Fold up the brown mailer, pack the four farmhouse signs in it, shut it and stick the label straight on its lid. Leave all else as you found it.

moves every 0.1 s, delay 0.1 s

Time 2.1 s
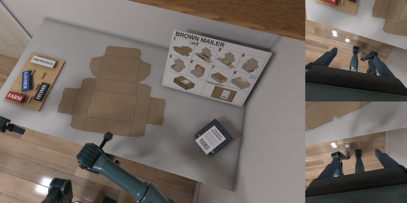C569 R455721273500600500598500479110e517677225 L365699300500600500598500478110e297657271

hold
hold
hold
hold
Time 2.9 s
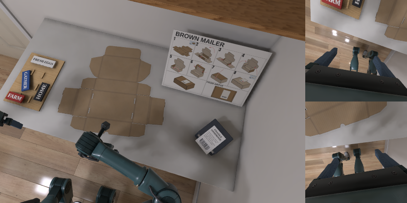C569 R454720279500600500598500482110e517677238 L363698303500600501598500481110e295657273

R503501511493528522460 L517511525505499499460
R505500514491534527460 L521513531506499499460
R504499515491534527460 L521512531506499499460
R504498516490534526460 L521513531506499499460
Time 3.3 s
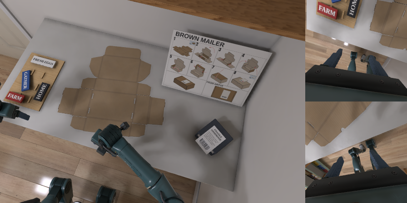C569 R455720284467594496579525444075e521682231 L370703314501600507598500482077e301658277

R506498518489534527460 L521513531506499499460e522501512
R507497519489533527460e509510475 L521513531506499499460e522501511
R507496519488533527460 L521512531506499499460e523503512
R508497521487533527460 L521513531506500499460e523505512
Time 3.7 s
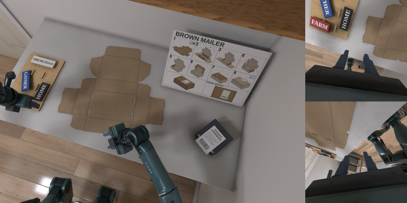C569 R458719292433574508527535410039e526688220 L380708327502599515599500484041e310659283

R510498521486532526465 L521513531506500499464e524506511
R511497522485532526500 L521513531506499499500
R512496523484532527500 L520512531506499499500
R513496523484531528500 L520512531506499499500
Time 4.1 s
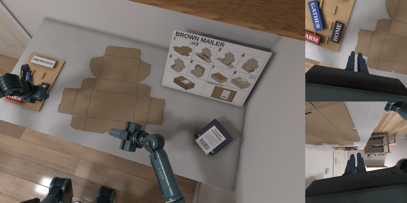C569 R462718301418547532470512405003e528692211 L389714341503597523599500485005e321662288

R514497523483530527500 L521512530506499499500
R516498524482530528500 L521513531506499499500
R517499524482529528500 L521513531506499499500
R517499524481528529500 L521513530506499499500e532511504
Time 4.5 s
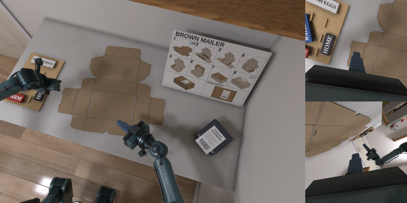C569 R469717311424525560435468431000e529694206 L398720354504595531599500486000e333667292

R518500524481528529500 L519512528506499499500e530511502
R519500524481528529500 L516513524505500499500e527513502
R520501524481527529500 L512516519504500499500
R520501525481527529500 L508518513
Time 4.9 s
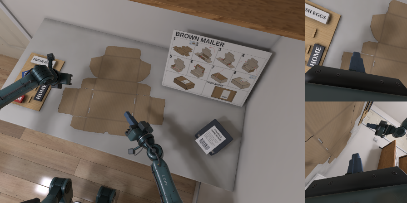C569 R477717322445517582439425474000e529695205 L406725365505592538599500487000e347673293

R520502525480527530500 L505518508502500500500
R520502524481527530500 L503511504
R522504524480527530500
R522506523480527529500e493479525 L500500500
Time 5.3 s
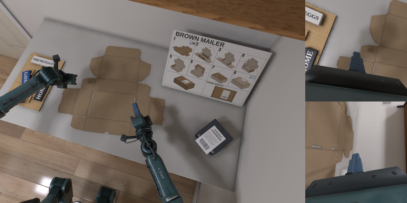C569 R486718332472524593477404518000e528688211 L408731369505591540599500487000e351678293

R521505522480528528500
R519506521480529528500
R519505520481529528500
R519507519480530528500
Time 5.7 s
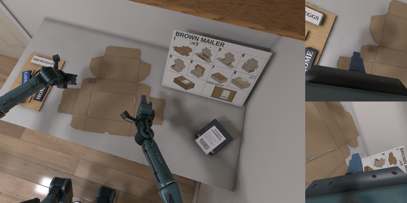C569 R495720342497545589531416544000e524679223 L408731369505591540599500487000e351678293

R519506518480530527500
R516506517481531527500
R514506515482531526500
R514506514482532526500e472496536
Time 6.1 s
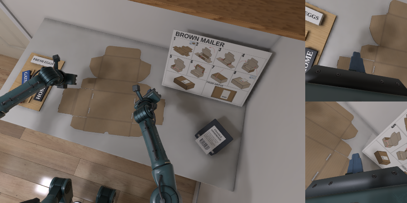C569 R503723350511571570579451537000e517673237 L408731369505591540599500487000e351678293

R512505512483532526500
R509503510486531524500
R508503509489529521500
R506508506492522516500
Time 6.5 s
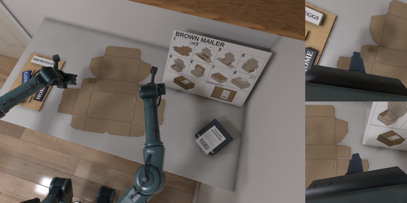C569 R507725354508588546599490502000e504674252 L408731369505591540599500487000e351678293

R503519503496510508500
R503520500
R502510500
R501502500501500499500
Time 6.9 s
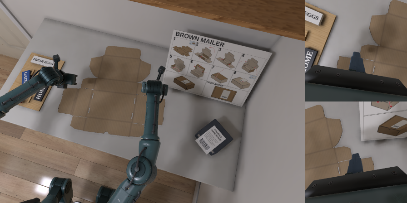C569 R508731356504592540599501488000e497679259 L408731369505591540599500487000e351678293

hold
hold
R499517503 L500516501
R498534505 L500530501500499500500
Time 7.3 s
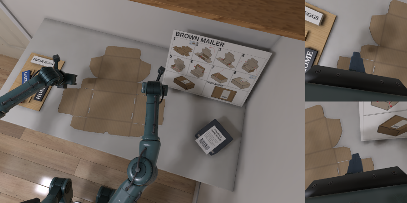C569 R508732356505591541599500488000e498679258 L408732369505591541599500487000e351678293

R498540505 L500532502
R499531503 L500523501
R499523501 L499517500
R500518501e496506503 L500514500
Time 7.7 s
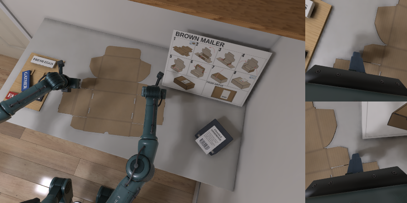C569 R507747357505591540599500488000e496687261 L408744369505591540599500488000e352684294

R500514501 L500509500
hold
hold
R497509494 L502504495
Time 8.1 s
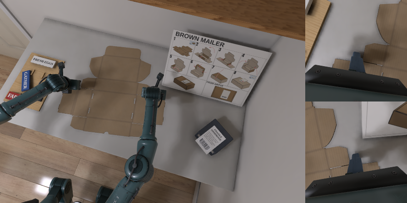C569 R507747357505591542599500488000e495688261 L407746369505591541599500488000e352685294

R494504487 L503503489
R491503479498501501500 L501503484499501500500
R491503475498502501500 L499503482498503500500e485491500
R492503470498503500500e523487477 L496503480498504500500
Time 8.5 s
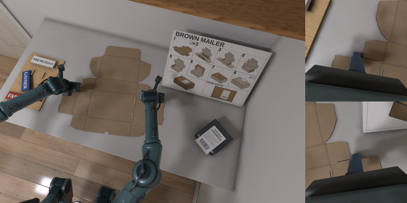C569 R505747352506591541599500486000e502684256 L408746365505591542599500487000e349684294

R491503466498503501500e522483475 L494503478498504500500
R489503461498504501500e522485473 L492503475498504500500
R489503460499504501500e521490473 L492503474498504500500
R489503459498504501500e518491474 L493503473499504501500
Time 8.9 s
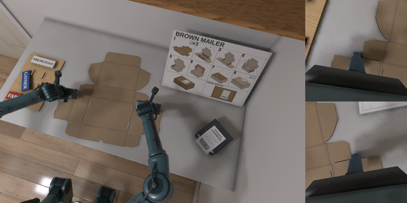C569 R501747338508591541598500481000e511678246 L405746357508591541598500481000e340679294

R489503459497505501500 L493503474499504501500
R489503462498505501500 L493502476498504500500
R490503464498504501500 L493502477498504500500
R491504469497503500500 L494502480499504501500
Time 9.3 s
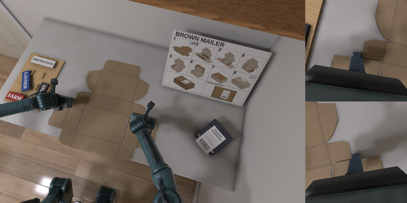C569 R497747322510590541597500475000e519675234 L402746347511591540597499475000e332676294

R493503473497503500500e509506484 L495501484499503501500
R498498485 L497497493
R501491496 L499490500
R499477499 L500477499500500500500
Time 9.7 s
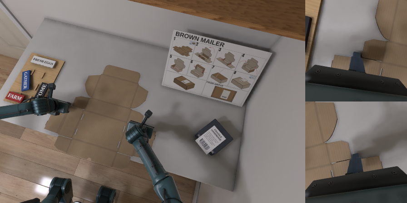C569 R495746314512591539596500472000e522677227 L401745342511591539596500472000e327675293

R495470494 L500469493e495482495
R496479494 L501478493
R499493498
hold
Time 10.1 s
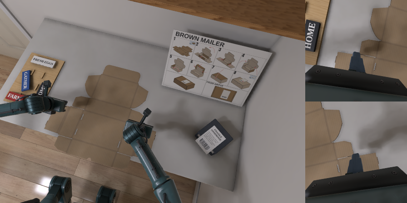C569 R494737312512591539596500471000e522674225 L401735340511591539596500472000e326669291

hold
B499501499
L500500500 B492505490
B481514474
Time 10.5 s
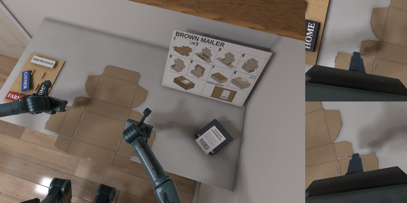C569 R494737312512591539596500471000e522674225 L401736340511591539596500472000e326669291

B470522459
B464527452
B465526453
B473520463
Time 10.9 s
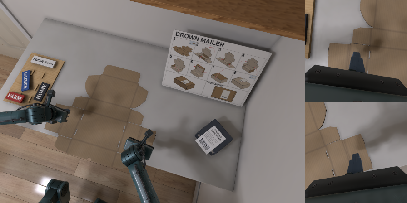C569 R496737288517591537592500460000e515674202 L407735327516591537592500460000e326669289

B486511480
hold
hold
hold
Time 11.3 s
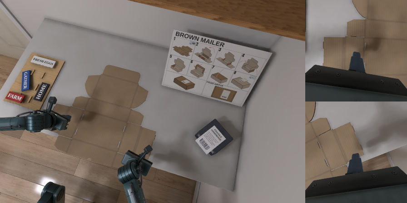C569 R495737278519591536589500455000e507674186 L408736321518591536589500455000e326669287

hold
hold
R498500500501498499540 L499500500498498500540
R489499499505488493540 L496499499490491499540
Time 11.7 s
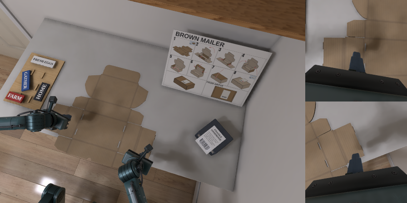C569 R495737278519591536589500455000e508674187 L408736321518592536590500456000e326669287

R479499497509478486540 L493497499481483498540
R474499496512473483540 L492496499476478498540
R473499497512472482540 L492496498475478499540
R473498497512472482540 L493496497475478498540
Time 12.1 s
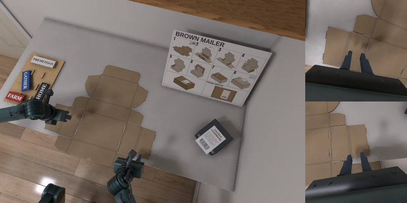C569 R486737277521581555598485485030e509676182 L406734321514598513598489482030e327672287

R472498497512473483500e502505487 L493495498476478498536
R471498496512472483500e502507486 L493494499476478498500
R471498496512472483500 L494494499476478498500
R471498495512472483500e502515485 L494494498476478499500
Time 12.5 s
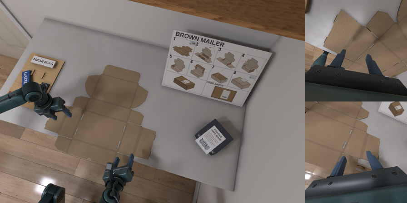C569 R474736275512564575589459521065e510679176 L403732320518597481597486520066e329677288

R470498495512472482500e502515486 L495493499476478499500
R470498495512472482500 L495493499476478498500
R470498495512473483500 L495493500476478498500
R469499493512472483500 L495492501476478498500
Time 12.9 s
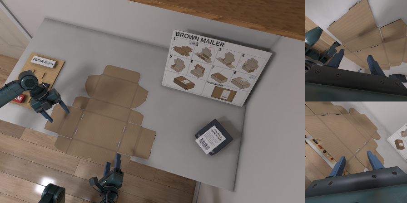C569 R461735273492549587560433543065e511685170 L400729319531584455584497554070e331682289

R469500492512472483500 L496491501476479498500
R470504492512473483500 L496491501476478498500
R473511491511477484500 L496491502476478498500
R483524491508487489500 L496491503476478498500
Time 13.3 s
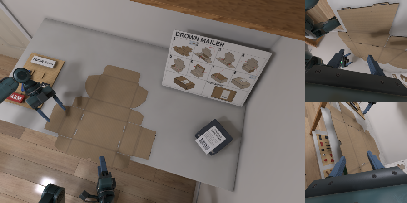C569 R447736270468539586521414546065e511688168 L398725320551563442562520576070e329688289

R494533495505497494500 L496491503476478498500e477524499
R502526509503502497500 L496491504476478498500e473530496
R506513523501504498500 L495492505476478498500e472531494
R509504530500505498500 L496491505476478498500e470529491
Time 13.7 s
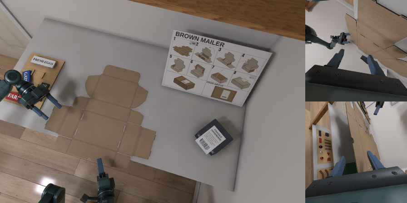C569 R445747271466535587512410541065e511695172 L397721322572540443537547580070e320698289

R509501529500504498500 L496491505478480498500e472525490
R505500518500503499500 L497495504486487499500
hold
hold
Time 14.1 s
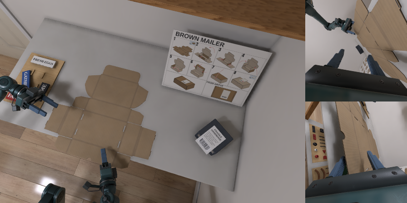C569 R448747281472536589512409540065e510695182 L395718324585525453520567572070e308708285

hold
R500500500 L500500500
hold
R500499500500500500460
R500498500500500500460
R500497500500500500460
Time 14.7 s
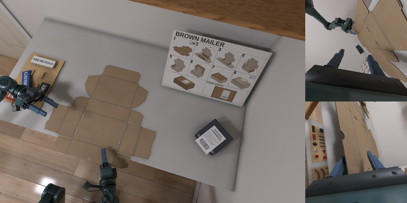C569 R448747281472536589512409540065e510695182 L395718323585525453520567572070e308708285

R500497500500500500460
R500498500500500500460
R500498500500499500462
R500497500
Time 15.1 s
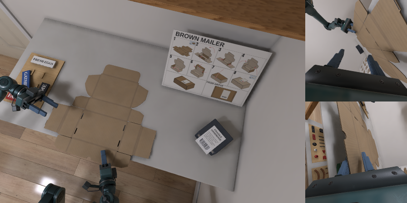C569 R448746281472536589512409540029e510695181 L395718323585525453520567572070e308708285

R501497500
R500498500 L501500500
hold
hold
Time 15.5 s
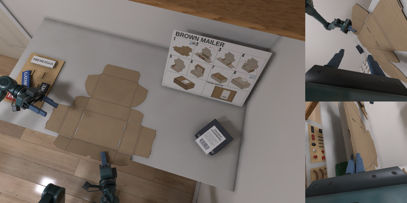C569 R448744281472535589511409539003e510694181 L395718323585525453520567572070e308708285

hold
R500501498494500501500
R499499497487500504500
R497497494483500505500
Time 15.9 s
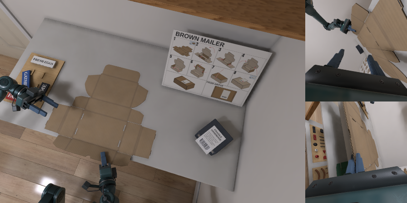C569 R448744280471539588512411544002e510693181 L395718323585525453520567572070e309708285

R496497491481500506500 L500500500
R496497490481500506500e495461509
R495497490481500506500e492459511 L500499500
R495498490483500506500e489458512
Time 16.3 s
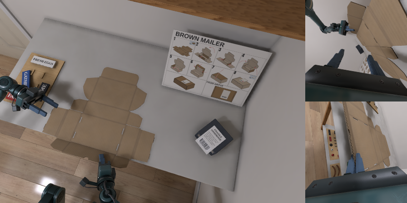C569 R447743276468558575518426565002e509678184 L395718323585525453520567572070e308708285

R497498493485500505500e487462512
R498498494486501505500e490473508
R498498494487501505500e493483505
R498499493487501505500e494488504
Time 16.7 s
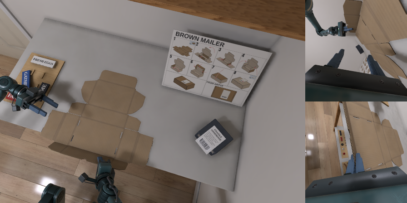C569 R446742273465571561522443579002e505664188 L395718323585525453520567572070e308708285

R498500493486501505500e495491504
R497501493484500505500e500502504
R496501494483500506500e505513503
R497503495483500506500e506520505
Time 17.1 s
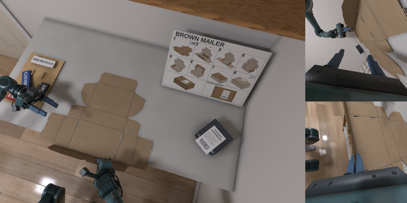C569 R445741270461580546524461589002e503661190 L395718323585525453520567572070e308708285

R499505497483500506500e504521509
R499510500484501506500e503521512 L501500500
R500514502486501506500e502521514
R501517503488501505500e501521514
